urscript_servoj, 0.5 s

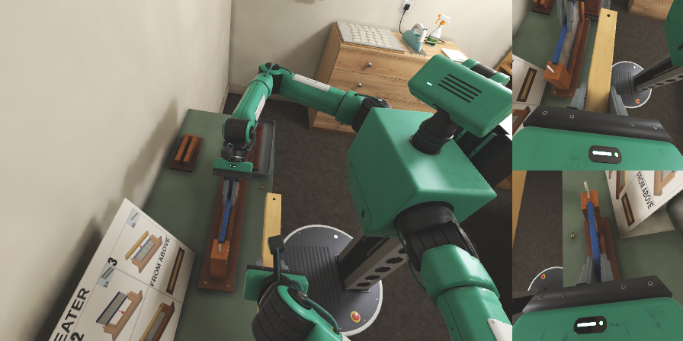R joints 90 32 -87 106 -80 49 -13, 555 54 152, 6 69 -72, 100 -10 -1, 12. L joints -45 106 54 117 -39 69 -63, 456 272 227, -7 -68 -73, -99 10 0, 40. Torso joints 525. Base. Camera 562 495 786, -11 -66 -74, -99 2 12
servoj([1.5746, 0.5514, -1.5264, 1.8519, -1.3925, 0.8591, -0.2266]) # right
rq_move(228) # right
servoj([-0.7825, 1.8531, 0.9364, 2.0353, -0.6815, 1.2092, -1.1075]) # left
rq_move(163) # left
set_torso([0.525])
set_base([0.000, 0.000, 0.0000])

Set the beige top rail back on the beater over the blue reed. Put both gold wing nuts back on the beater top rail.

servoj([1.5787, 0.5529, -1.5235, 1.8556, -1.3903, 0.8637, -0.2224]) # right
rq_move(165) # right
servoj([-0.7813, 1.8524, 0.9372, 2.0350, -0.6803, 1.2106, -1.1070]) # left
rq_move(186) # left
set_base([0.000, 0.000, -0.0001])
